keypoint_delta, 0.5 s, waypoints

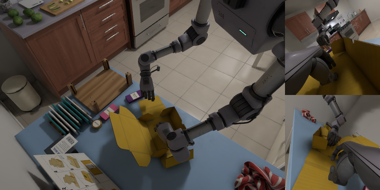R -4 902 697, 3 96 -29, 10 -29 -95, 5, tips 14 32 108, 22 61 110, 5 44 74, -11 40 66, -27 37 60. L 64 940 505, -15 91 39, 33 42 -85, 19, tips 15 -31 123, 22 -65 125, 5 -64 125, -12 -65 122, -32 -66 110. Base. Camera 963, -5 78 63, 100 6 0

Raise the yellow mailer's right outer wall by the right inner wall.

R482541534498508540508501492t501483501i502516500m500500500r500500500l500500499 L502509500509513476491489524t493528502i500500500m500500500r500499500l500500500 B500500500
